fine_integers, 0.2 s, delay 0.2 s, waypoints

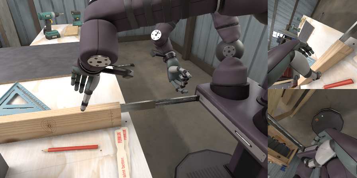R 293 -131 78, -23 97 -5, 0 -5 -100, 38, tips 15 4 139, 15 80 140, 6 35 79, -9 32 70, -22 31 62. L 713 -40 141, 37 -9 -93, 7 100 -6, 71, tips 15 1 140, 21 -85 140, 4 -85 141, -12 -85 136, -27 -88 120. Camera 670 449 459, -20 -83 -53, -97 25 -1
29335,-13118,7757,-16145,-1833,1908,3793,1488,444,13926,1507,7980,14038,638,3494,7905,-892,3218,6952,-2245,3141,6187,71301,-3960,14093,789,27590,-1076,7052,1465,61,13972,2080,-8488,14025,407,-8495,14050,-1248,-8531,13619,-2725,-8795,12038

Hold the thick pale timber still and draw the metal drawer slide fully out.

29739,-19629,12157,-16137,-1739,1843,3777,1503,460,13876,1496,7919,14036,639,3517,7978,-895,3229,6942,-2247,3137,6200,67731,-179,19493,808,27538,-1139,7070,1472,59,13974,2074,-8457,14022,402,-8486,14057,-1244,-8552,13621,-2721,-8815,12036
